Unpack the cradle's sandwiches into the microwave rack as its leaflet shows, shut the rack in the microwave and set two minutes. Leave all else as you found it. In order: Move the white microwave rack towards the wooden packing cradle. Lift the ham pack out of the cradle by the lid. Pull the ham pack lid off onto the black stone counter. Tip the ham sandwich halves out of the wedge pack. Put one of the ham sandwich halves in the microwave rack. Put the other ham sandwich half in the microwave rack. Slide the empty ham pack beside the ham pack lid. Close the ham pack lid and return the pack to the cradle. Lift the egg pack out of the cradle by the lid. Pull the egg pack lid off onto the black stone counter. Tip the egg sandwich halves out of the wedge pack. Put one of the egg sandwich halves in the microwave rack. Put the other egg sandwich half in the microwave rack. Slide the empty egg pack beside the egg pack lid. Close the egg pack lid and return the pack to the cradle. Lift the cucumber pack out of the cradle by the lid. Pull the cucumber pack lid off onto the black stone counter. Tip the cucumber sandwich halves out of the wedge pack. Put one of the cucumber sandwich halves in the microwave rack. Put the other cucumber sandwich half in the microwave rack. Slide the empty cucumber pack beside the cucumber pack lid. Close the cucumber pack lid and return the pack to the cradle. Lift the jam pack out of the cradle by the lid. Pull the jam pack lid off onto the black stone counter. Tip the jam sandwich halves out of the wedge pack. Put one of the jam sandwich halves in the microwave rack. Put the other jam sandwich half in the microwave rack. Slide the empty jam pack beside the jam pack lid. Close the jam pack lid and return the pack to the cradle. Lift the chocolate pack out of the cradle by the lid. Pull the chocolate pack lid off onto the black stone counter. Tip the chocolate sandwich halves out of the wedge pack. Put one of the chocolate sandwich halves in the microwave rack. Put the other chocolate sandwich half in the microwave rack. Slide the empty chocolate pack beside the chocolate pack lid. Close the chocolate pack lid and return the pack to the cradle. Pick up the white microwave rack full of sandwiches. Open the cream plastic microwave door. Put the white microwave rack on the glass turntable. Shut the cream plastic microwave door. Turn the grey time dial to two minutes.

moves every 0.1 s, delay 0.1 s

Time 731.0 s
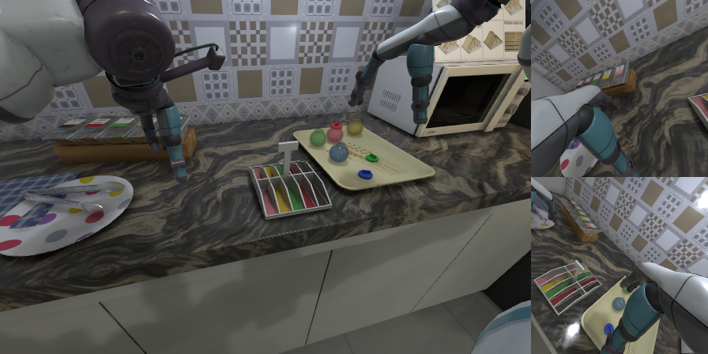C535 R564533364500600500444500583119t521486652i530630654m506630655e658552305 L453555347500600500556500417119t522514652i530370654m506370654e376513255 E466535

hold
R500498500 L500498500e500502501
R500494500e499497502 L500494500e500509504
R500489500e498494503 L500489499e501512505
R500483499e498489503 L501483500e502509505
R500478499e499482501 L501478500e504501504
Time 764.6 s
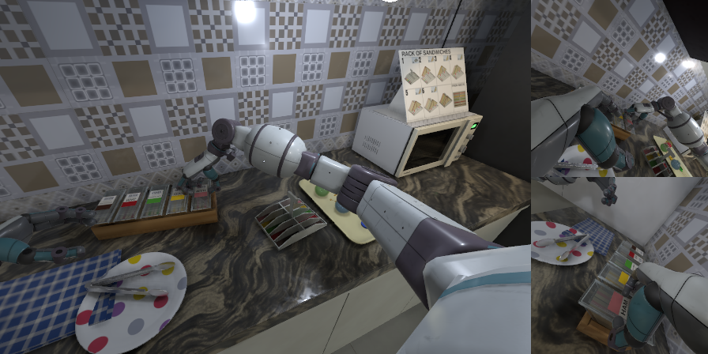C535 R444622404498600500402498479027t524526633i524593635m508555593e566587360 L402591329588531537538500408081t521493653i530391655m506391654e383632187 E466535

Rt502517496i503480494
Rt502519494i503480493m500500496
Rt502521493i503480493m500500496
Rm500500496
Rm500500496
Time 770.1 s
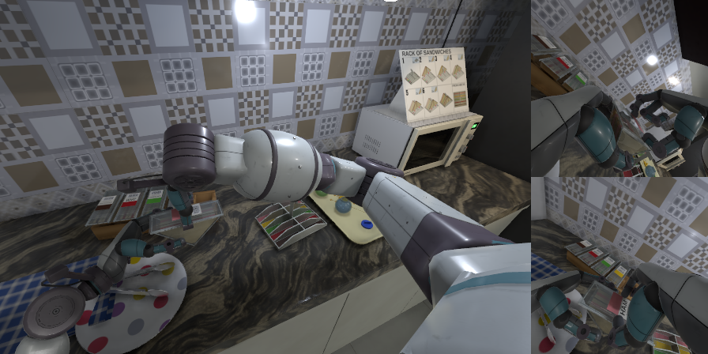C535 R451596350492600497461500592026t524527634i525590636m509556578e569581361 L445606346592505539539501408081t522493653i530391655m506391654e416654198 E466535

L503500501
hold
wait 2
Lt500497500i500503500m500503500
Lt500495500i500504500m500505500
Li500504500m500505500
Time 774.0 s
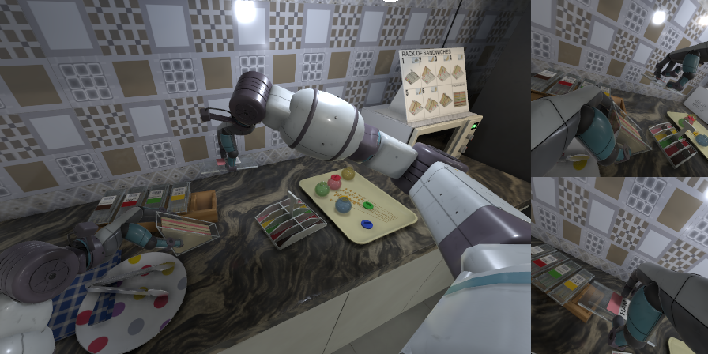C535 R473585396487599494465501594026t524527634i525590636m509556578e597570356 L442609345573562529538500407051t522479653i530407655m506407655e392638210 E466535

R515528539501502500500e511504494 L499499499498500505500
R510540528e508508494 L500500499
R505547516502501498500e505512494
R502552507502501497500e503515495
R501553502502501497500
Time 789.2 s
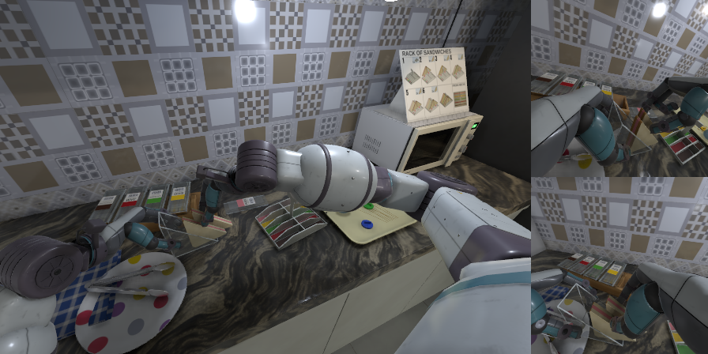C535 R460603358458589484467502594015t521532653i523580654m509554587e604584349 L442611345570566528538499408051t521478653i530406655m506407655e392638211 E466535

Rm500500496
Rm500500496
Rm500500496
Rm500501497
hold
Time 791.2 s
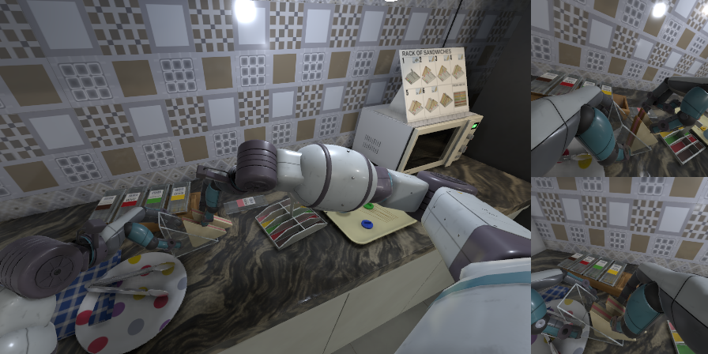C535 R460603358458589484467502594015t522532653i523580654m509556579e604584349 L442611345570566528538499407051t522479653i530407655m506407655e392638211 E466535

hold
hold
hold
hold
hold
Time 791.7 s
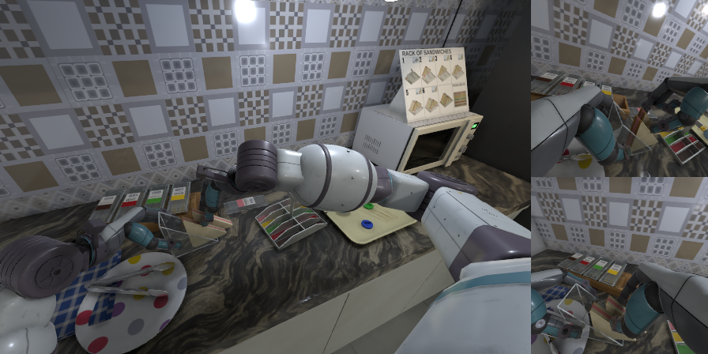C535 R460603358458589484467502594015t522532653i523580654m509556579e604584349 L442611345570566528538499407051t522479653i530407655m506407655e392637211 E466535

hold
hold
hold
hold
hold
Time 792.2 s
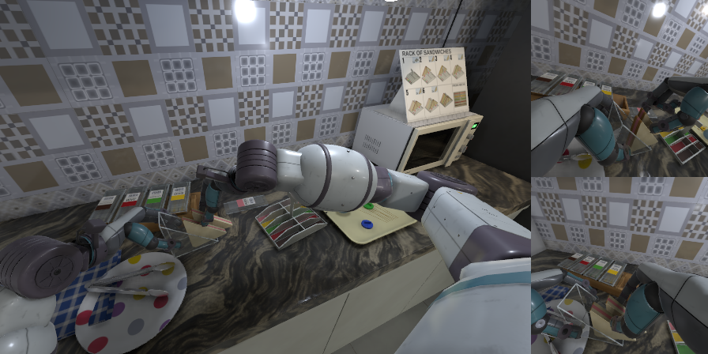C535 R460603358458589484467502594015t522532653i523580654m509556579e604584349 L442611345570566528538499407051t522479653i530407655m506407655e392637211 E466535

hold
hold
hold
hold
hold
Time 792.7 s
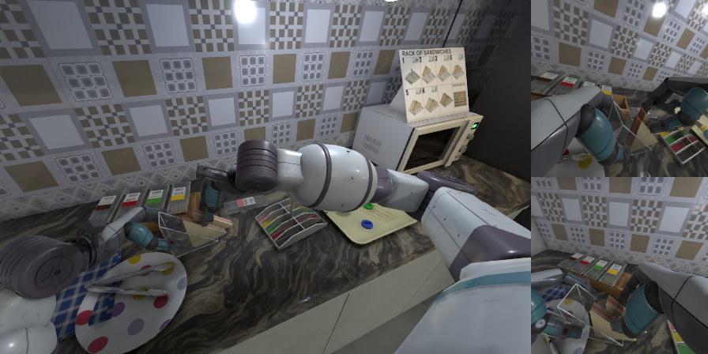C535 R460603358458589484467502594015t522532653i523580654m509556579e604584349 L442611345570566528538499407051t522479653i530407655m506407655e392637211 E466535

hold
hold
hold
hold
hold
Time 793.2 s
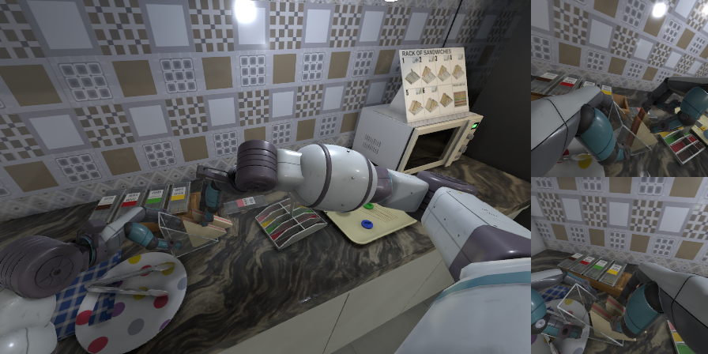C535 R460603358458589484467502594015t522532653i523580654m509556579e604584349 L442611345570566528538499407051t522479653i530407655m506407655e392637211 E466535

hold
hold
hold
hold
hold
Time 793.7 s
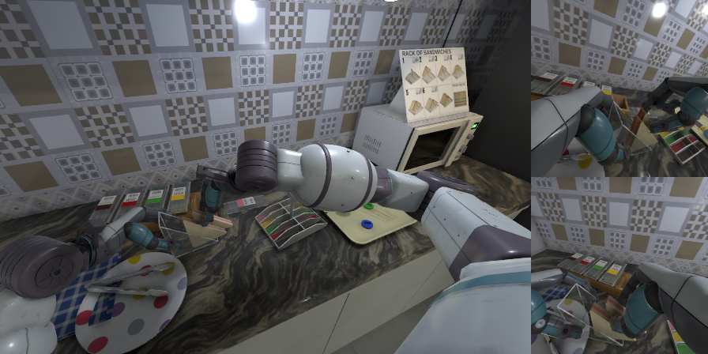C535 R460603358458589484467502594015t522532653i523580654m509556579e604584349 L442611345570566528538499407051t522479653i530407655m506407655e392637211 E466535

R501497501
R503492502
R507483504
R512473506
R520469512500500501500
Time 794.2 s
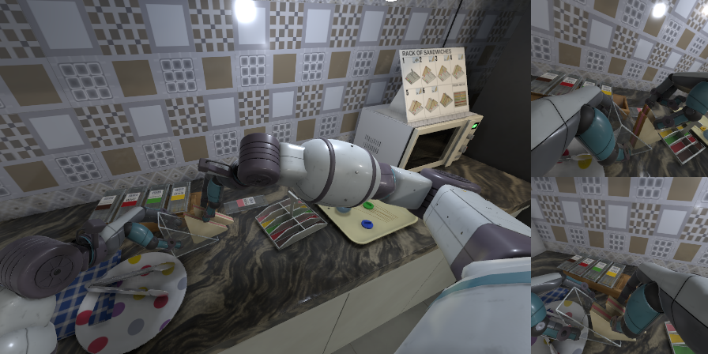C535 R462598359458589484467502594015t522532653i523580654m509556579e605582349 L442611345570566528538499407051t522479653i530406655m506407655e392638211 E466535

R528472521499499502500
R534480530498497504500t500504499i500497500
R539487537498496505500e551466475
R542492541498496506500t499499501i499504502m500499514
R543493542498496507500t499500502i500501502
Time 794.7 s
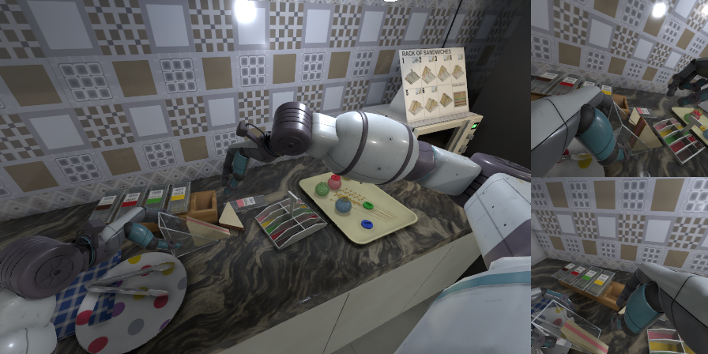C535 R477587372454587480463502593007t522539652i524575653m509556579e622570343 L442611345570566528538499407051t522479653i530407655m506407655e392638211 E466535

R543495542498496507500t499501501i500499501 L500501500501501498500
R543494542498496507500t500504500i501495500 L500503500502501494500
R544496541498496507500t500506500i501494500 L500504500503500492500
R545499539498497507500i500495500 L500505500503499492500
R548503536498499506500t500504500i500495500 L500503500503500494500
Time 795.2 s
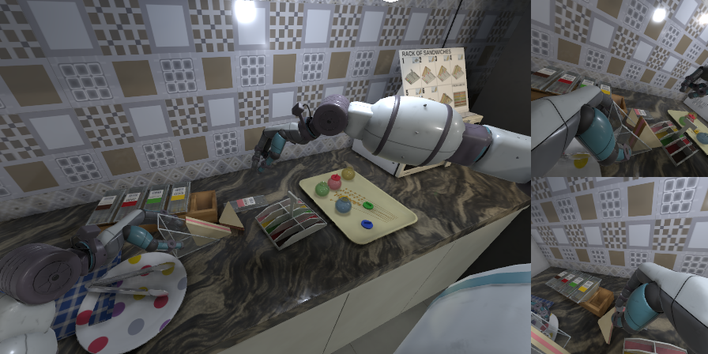C535 R499584392446580474456500590002t522542653i524573655m509555592e640553329 L443612345575559530537499407051t522479653i530407655m506407655e394639208 E466535

R550506533497500505500t500505500i501494500 L500502500502500496500
R550508531497500504500t500505500i501495500
R550509530497500504500t500505500i501495500 L500500500500500499500
R542518525497500504500t500505500
R528532517498500504500t500502499i500497499
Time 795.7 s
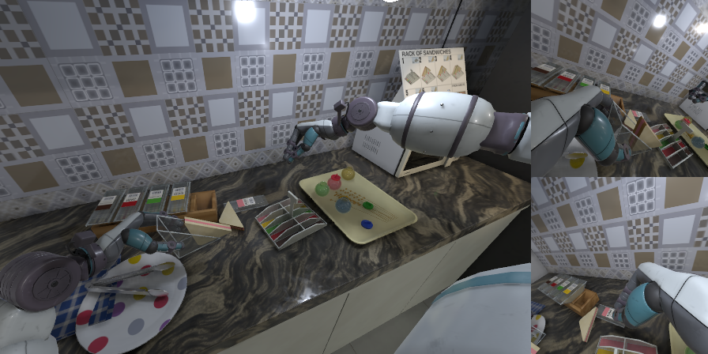C535 R524587409440574470455500589000t522548653i525566656m509555592e648541320 L443612346578555531537499407051t522479653i530407655m506407655e396642206 E466535

R512539507498500503500t500506498i501493498m500499498
R501534501t500504499i500495499m500499496
R496523498t500504499
R496514497m500500496
R498506498t500504499i500499500m500500499
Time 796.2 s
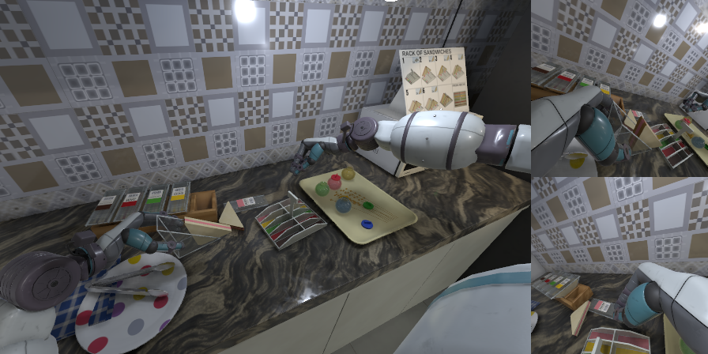C535 R528603411437571468455501589000t521548654i525564655m509554589e648543321 L443612346578555531537499407051t522479653i530407655m506407655e396642206 E466535

Rt500503499m500500501 L500500500
Rt500504499m500500502
Rt501505499i501496499m500500501
Rm500500499
Rm500500497
Rt500502499i500498499m500500499
Ri500499500m500500501
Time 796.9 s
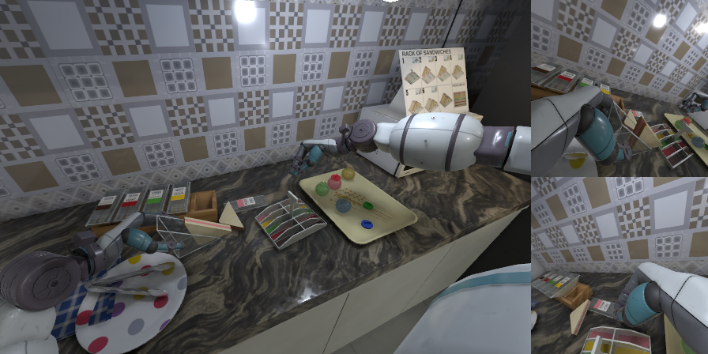C535 R528603411437571468455501589000t521549654i525565655m509554588e648544321 L443612346578555531537499407051t522479653i530407655m506407655e396642206 E466535

Rt500502499m500500503
Ri500501500m500500503
Rt500504499i500499500
hold
Rt500503499i500501500
Rt501505499i501497499m500500499
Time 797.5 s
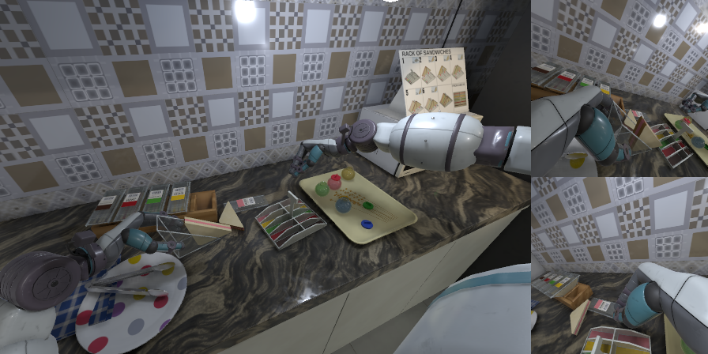C535 R528603411437571468455501589000t521548653i525565655m509554590e647543321 L443612346578555531537499407051t522479653i530407655m506407655e396642206 E466535

R500500499t501504499i501497499m500500498 L498500499
R497499498503497500500t500494500i499507501m500500499 L490499496
R492498496507493500500t500475501i497525502m500500502 L480497493
R487496493510489499500t500468501i496535500m500500504 L466495488
R485495491512487498500t500468500i497530499 L456495485
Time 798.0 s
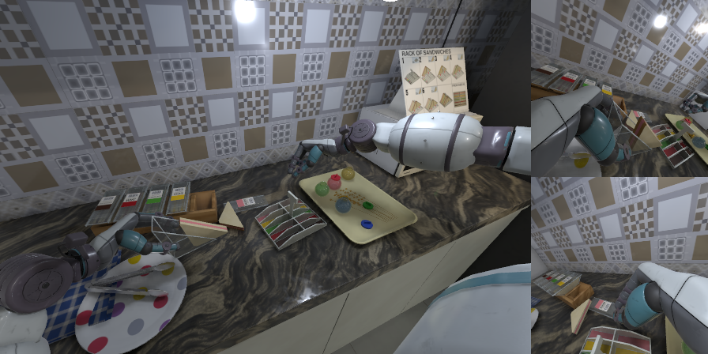C535 R527603410439572469451497587001t521543654i524574656m509554590e647544321 L439612344578555531537499407051t522479653i530407655m506407655e394640204 E466535

R484495491513486498500t500481499i499518498 L450494483
R483496491514486499500 L451494482
R483496491514485499500 L452494482
R484495491514485498500i499500500 L454494484
R484495490513485498500 L463495487
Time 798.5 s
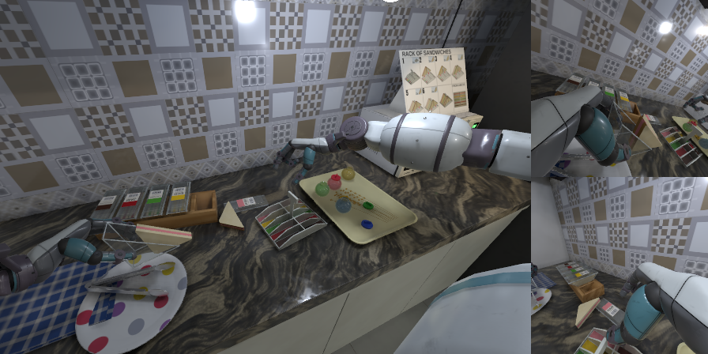C535 R519601406448581473432480570048t521511653i522605655m509554593e645549324 L415609336578555531537499407051t522479653i530407655m506407655e384633193 E466535

R484495490513486499500i500499499 L474497491
R484495491513486499500t500501500 L486499495
R484496491513485498500e492510508 L492499497
R484496490513485498500e491508509
R484495490514485499500 L499500500
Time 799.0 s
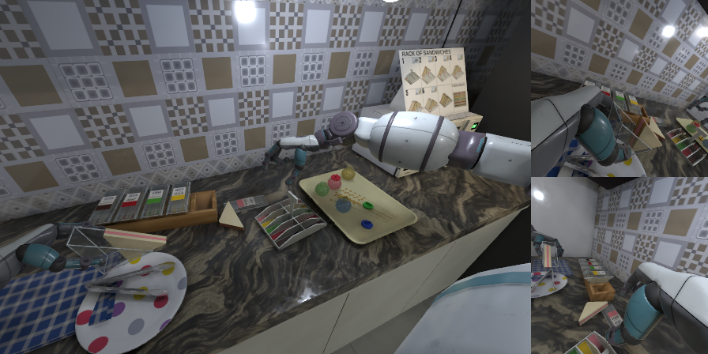C535 R511599401457589482416468544047t521511653i522604654m509554593e641554328 L403607332578555531537499407051t522479653i530407655m506407655e380629188 E466535

R484498490514486499500
R484499490514486498500
R484503489513485498500
R485507490513485498500
R484512490513485498500
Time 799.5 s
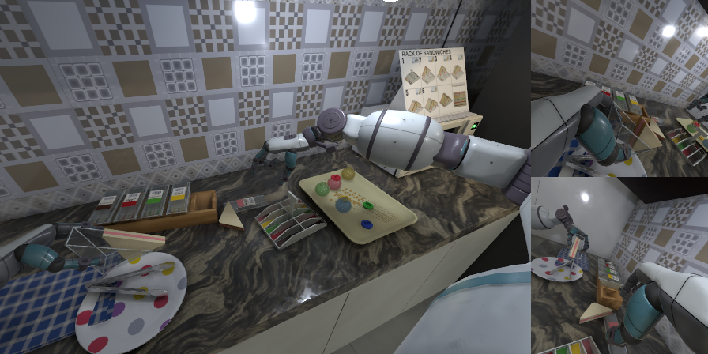C535 R503598397463593494407464512047t521512653i522604654m509554593e637559332 L402607332578555531537499407051t522479653i530407655m506407655e380629188 E466535

R484514490514486499500
R484517490514486499500
R485519490513486498500
R485521489513485498500
R485521489514485498500
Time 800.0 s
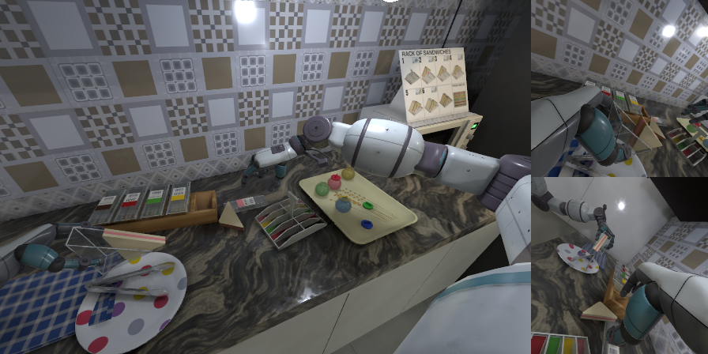C535 R495606392466594508407468479047t521512653i522604654m509554593e631567336 L402607332578555531537499407051t522479653i530407655m506407655e380629188 E466535

R485520489514485498500
R485520489514486498500
R485521490513486498500
R485521490513486498500
R485520490514485498500e488510506
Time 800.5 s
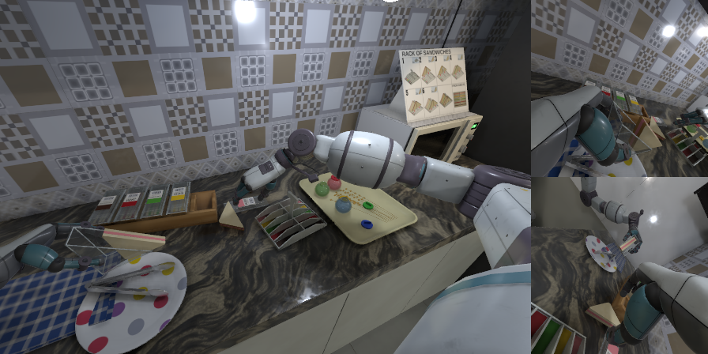C535 R487617387465591522416480450047t521512653i522604654m509554593e625575339 L402607332578555531537499407051t522479653i530407655m506407655e380629188 E466535

R485520489514485499500
R486520489514486498500
R486521490513487498500
R489516492511489499500
R492512494507492499500
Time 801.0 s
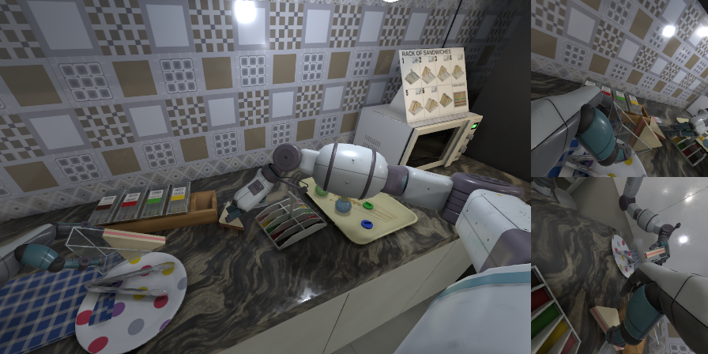C535 R480627383461585535431498427047t521512653i522604654m509554593e618581341 L402607332578555531537499407051t522479653i530407655m506407655e380629188 E466535

R496506497504495499500
R498503498502497499500
R499501499501499500500
hold
R500500500
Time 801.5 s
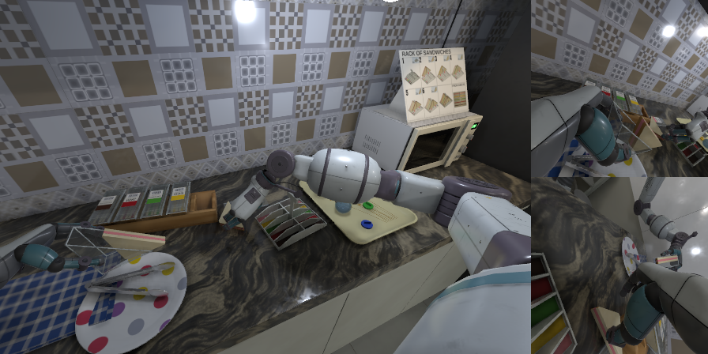C535 R477631381458583538438505421047t521512653i522604654m509554593e616583342 L402607332578555531537499407051t522479653i530407655m506407655e380629188 E466535

hold
hold
R497509507502502499500
R494518513503503499500
R491522515503503499500
R492519513
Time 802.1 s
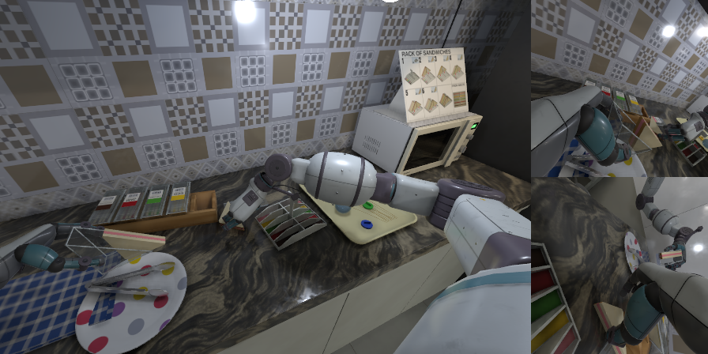C535 R475635385460582541436507423047t521512653i522604654m509554593e615585342 L402607332578555531537499407051t522479653i530407655m506407655e380629188 E466535

R494514509
R496510505501501500500
R497506503
R498504502
hold
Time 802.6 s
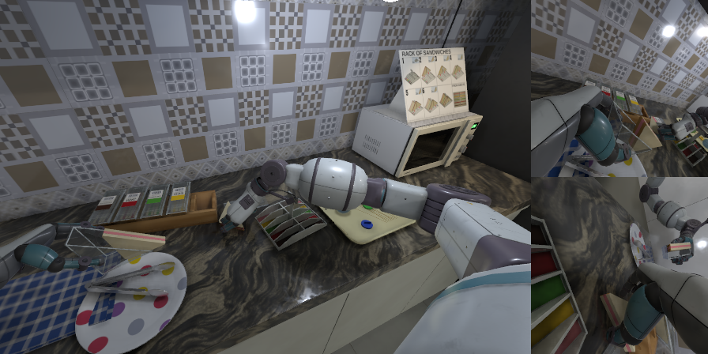C535 R473641389461582543435509425047t521512653i522604654m509554593e611589343 L402607332578555531537499407051t522479653i530407655m506407655e380629188 E466535

R499501501
hold
R500500500
Rt500502500i500497500
Rt500505500i500494500
hold
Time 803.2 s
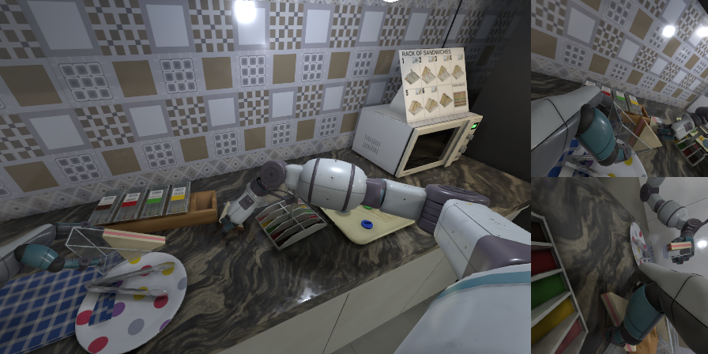C535 R473642389461582543435509425045t521512653i522602654m509554593e610589343 L402607332578555531537499407051t522479653i530407655m506407655e380629188 E466535

Rt500505500i500495500
Rt500504500i500495500
Rt500504500i500495500
Rt500504500i500496500
Rt500504500i500496500
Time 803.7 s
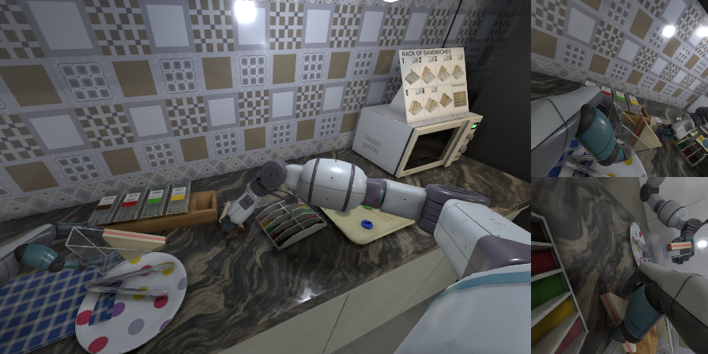C535 R473642389461582543435509425035t521519653i522594654m509554593e610589343 L402607332578555531537499407051t522479653i530407655m506407655e380629188 E466535

Rt500504500i500496500
Rt500504500i500496500
Rt501500500i500501500
Rt500503500i500497500m500500499
Rt501507499i501494499m500500496
Rt500509499i501491499
Rm500500496
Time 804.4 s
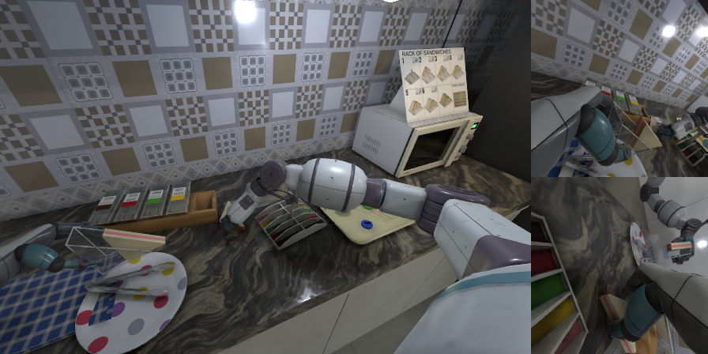C535 R473642389461582543435509425029t521523653i522591654m509554591e610589343 L402607332578555531537499407051t522479653i530407655m506407655e380629188 E466535

Rt500510499i501491499m500500496
Ri501491499m500500496
Ri501490499m500500496
Rm500500496
hold
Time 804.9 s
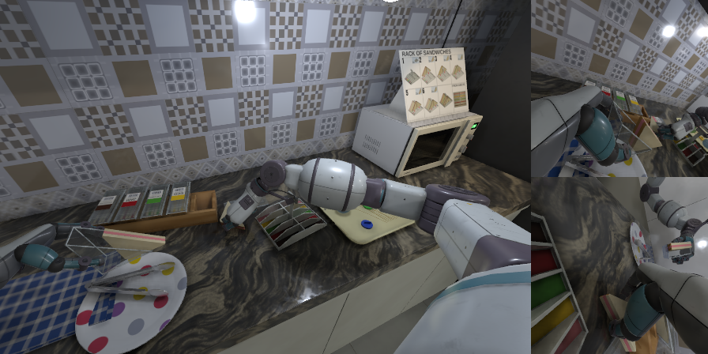C535 R473642389461582543435509425027t521525653i522589655m509554584e610589343 L402607332578555531537499407051t522479653i530407655m506407655e380629188 E466535

Rt501510498m500500496
hold
hold
Rm500501498
hold
hold
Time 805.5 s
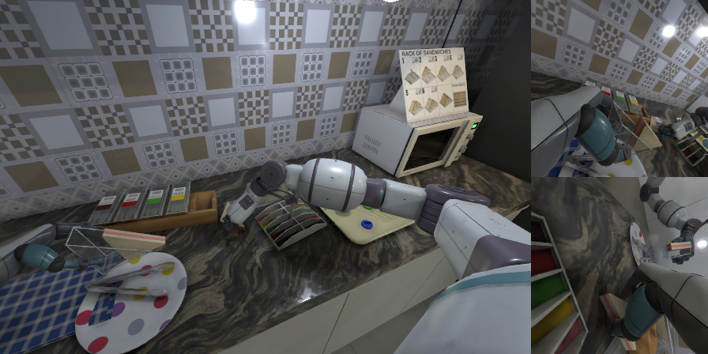C535 R473642389461582543435509425025t522526653i522588655m509555579e610589343 L402607332578555531537499407051t522479653i530407655m506407655e380629188 E466535

R500499500
R500496500
R500491500
R500485500e501491503
R500480499t500509499i501490498m500501500
R500476498498501497500
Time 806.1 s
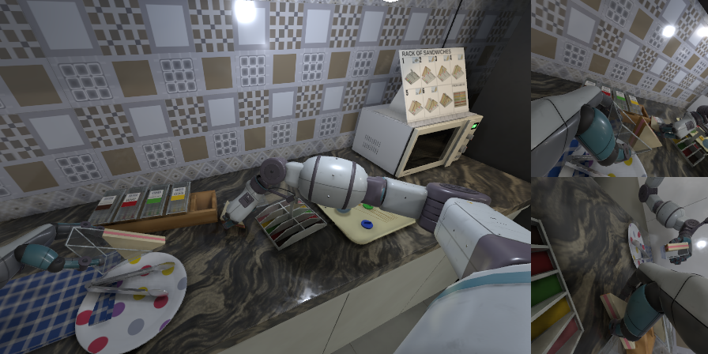C535 R473638389461582543435509425025t522527653i522588655m509555579e610588344 L402607332578555531537499407051t522479653i530407655m506407655e380629188 E466535

R500476495495502493500
R500479492492504489500
R500486489490505486500
R499490488489506484500
R499490488489506484500
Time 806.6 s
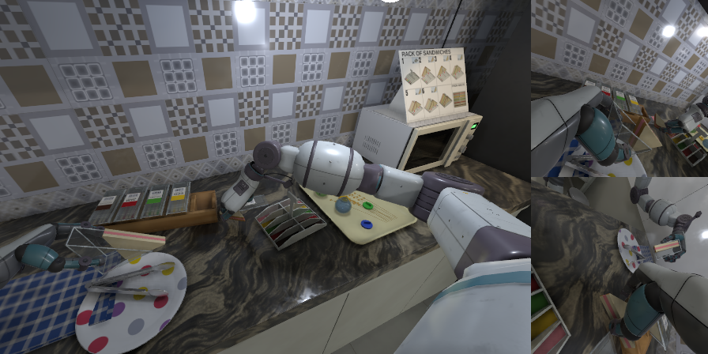C535 R473628385474590536433510427024t522527653i522587655m509556579e606583348 L402608332578555531537499407051t522479653i530407655m506407655e380629188 E466535

R499490488489506484500
R500491488489506483500
R500491488489505483500
R500492488489505483500
R499492488489506484500e472494512
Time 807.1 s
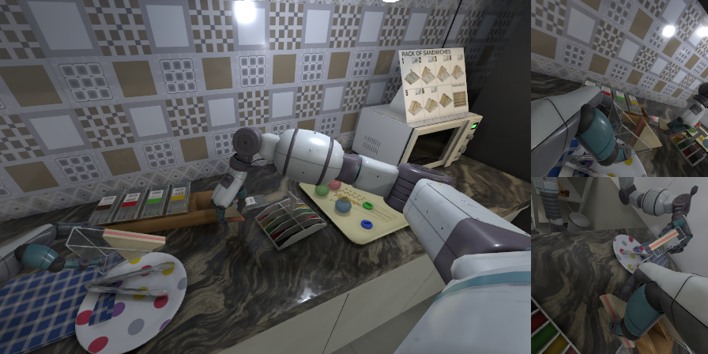C535 R475624379504598519429516431024t522527653i522587654m509556579e593582355 L402608332578555531537499407051t522479653i530407655m506407655e380629188 E466535

R499493488488506484500e473494511
R500495488488506483500
R500499488489506483500
R500504488489506483500
R501507489489506484500
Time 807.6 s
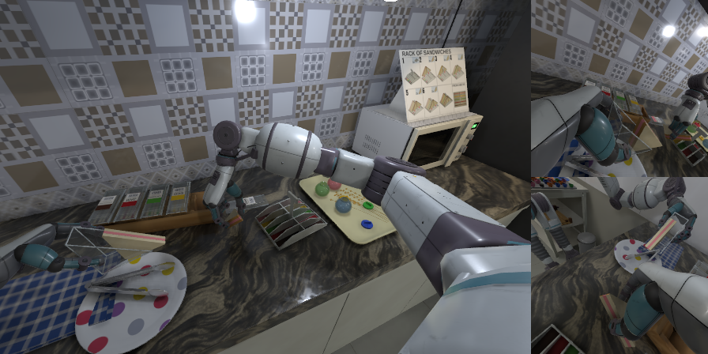C535 R476621371532595498428523435024t521527653i522587654m509556579e579579360 L402607332578555531537499407051t522479653i530407655m506407655e380629188 E466535

R501509488489505484500
R501509488489505484500
R501510488489506484500e481501503
R501510489490506484500e483493504
R502510489490506484500e484491505
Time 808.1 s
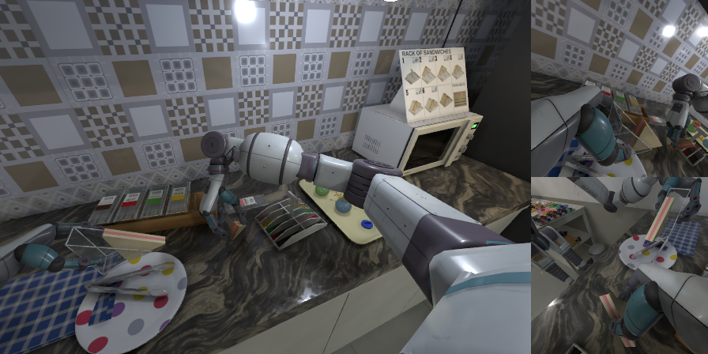C535 R478624364556579476429531437024t521527653i522587654m509556579e569582361 L403607331578555531537499407051t522479653i530407655m506407655e380629188 E466535

R502510488489505484500e484491504 Lt502461489
R503512488489506484500e484494504
R502509489490506485500t501509498i501491498e486492503
R501508491492505488500e488497502
R501506493494503491500e492502500
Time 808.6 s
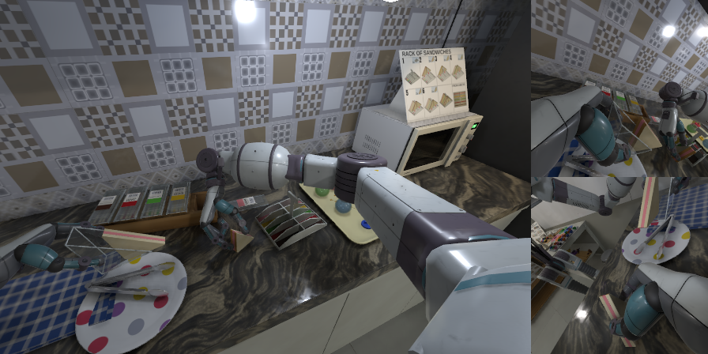C535 R479629358572555456432538437024t521527653i522586654m509556579e561578363 L402607332578555531537499407051t521479653i530407655m506407655e380629188 E466535

R501504496497502495500e496503500
R501501498498501498500
hold
hold
hold
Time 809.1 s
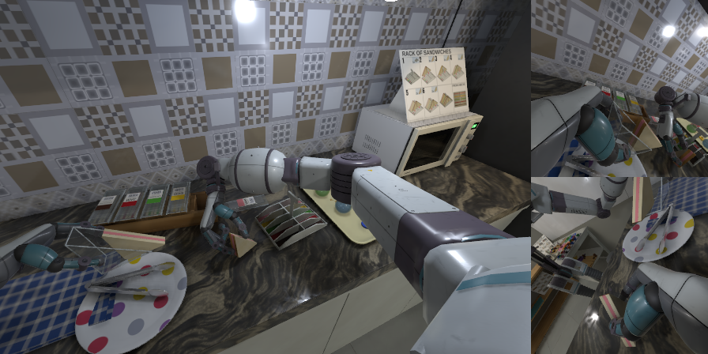C535 R480630355574545451434540437023t521527653i522586654m509556579e558578363 L402607332578555531537499407051t521479653i530407655m506407655e380629188 E466535

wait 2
R500504500503501499500
R501508499506501499500
R501510499509502499500
R502510499509502499500 Lt504461489
R501509500507501499500
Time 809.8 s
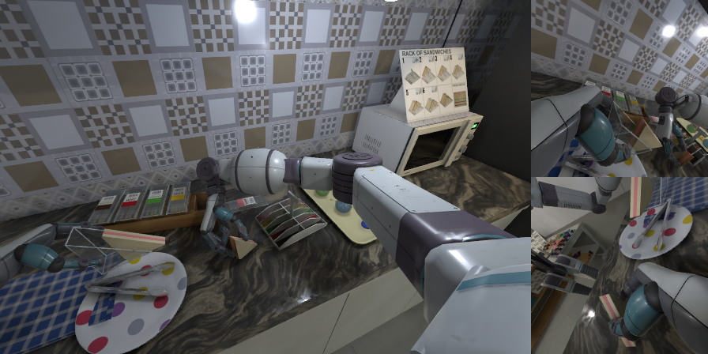C535 R480633355574548453433546441023t521528653i522586654m509556579e560578363 L402607331578555531537499407051t521479653i530407655m506407655e380629188 E466535

R501508500
R500506500502500500500
R500506500
hold
hold
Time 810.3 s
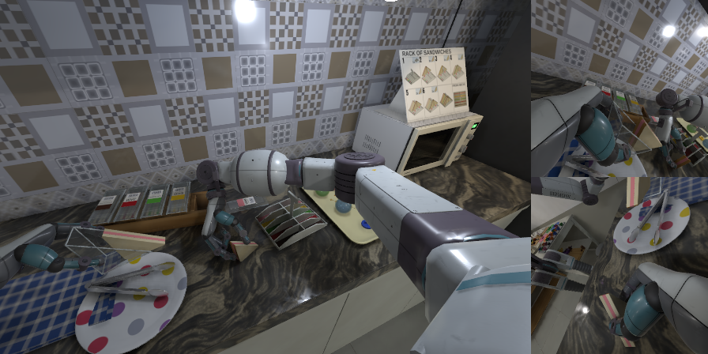C535 R480636355574550455433550445023t522527653i522586654m509556579e561578363 L403607332578555531537499407051t521479653i530407655m506407655e380629188 E466535

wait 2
Rt499505500i500496500
Rt499500500i500501500
Rt500499500
hold
Rt500499500i500501500
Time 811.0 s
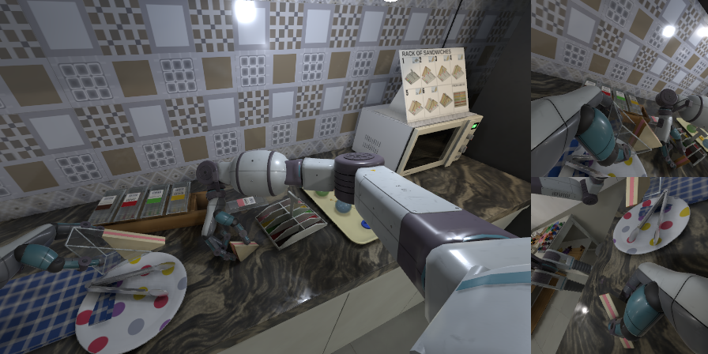C535 R480637355574550456433550445025t523525653i523586654m509556579e561578363 L402607332578555531537499407051t521479653i530407655m506407655e380629188 E466535

Ri500502500
Rt499496500i499506500m500500501
Rt498491500i499512500m500499506
Rt498486499i499513500m500500507
Rt498489500i499511501m500500507
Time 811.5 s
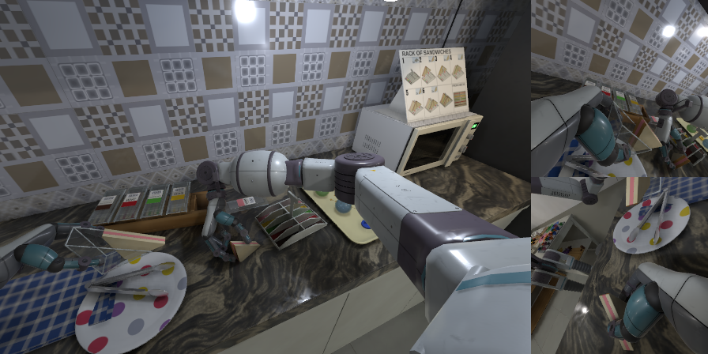C535 R480637355574550456433550445033t523521653i522593654m509556580e561578363 L402607332578555531537499407051t521479653i530407655m506407655e380629188 E466535

Rt499495500m500500507
Ri500503500m500499506
Rm500499505
Rt500501500
Lt505461489
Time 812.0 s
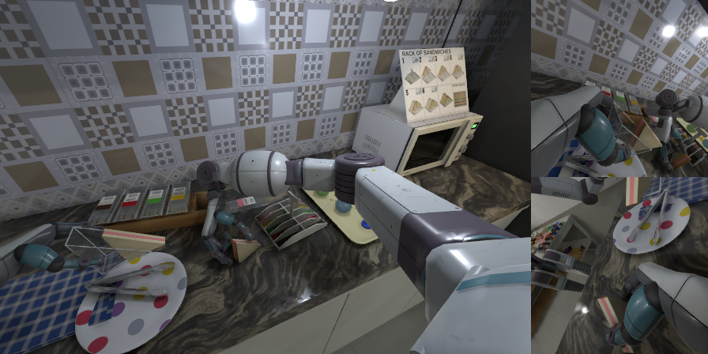C535 R480637355574550456433550445048t521511653i521604654m509554592e561578363 L402607332578555531537499407051t521479653i530407655m506407655e380629188 E466535

hold
hold
hold
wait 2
R496498502
R490494505
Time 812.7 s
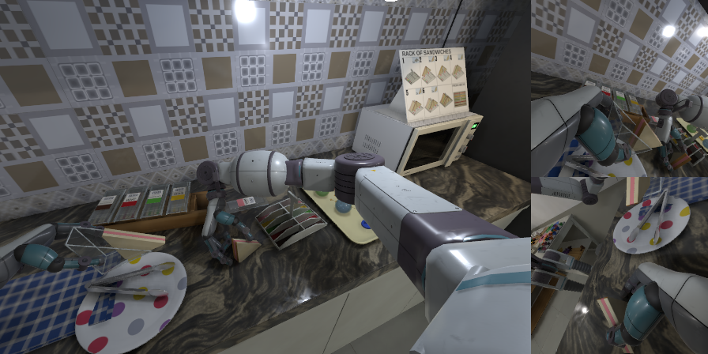C535 R480637355574550456433550445047t521512653i521604654m509554592e561578363 L402607332578555531537499407051t522479653i530407655m506407655e380629188 E466535

R484489509
R481486512500501501500
R485482510501505502500e493490503
R495477507503510504500e516486503
R504472504506515506500e535484502
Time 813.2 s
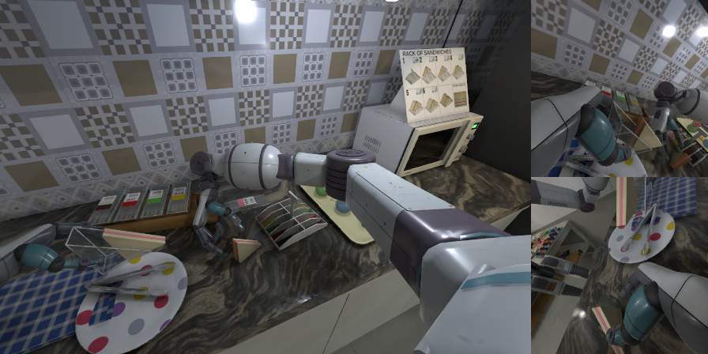C535 R473630360571552453430550449047t521512653i521604654m509554592e555576364 L403607331578555531537499407051t522479653i530407655m506407655e380629188 E466535

R510471502506517507500e546485499
R511473501506518508500
R510478501506518508500
R510484501506519507500
R510489500506519507500
